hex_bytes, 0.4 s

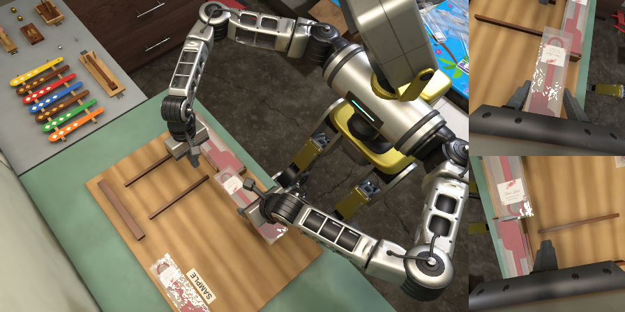R -74 969 485, 18 96 -21, -77 1 -64, 0. L 86 973 364, -32 86 39, 77 0 64, 61. Base. Camera 1065, 4 88 46, 100 -4 0

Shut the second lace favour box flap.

49BA4362E7FE9FD801BEDB9C8D2A517EE7F98177C8800800800
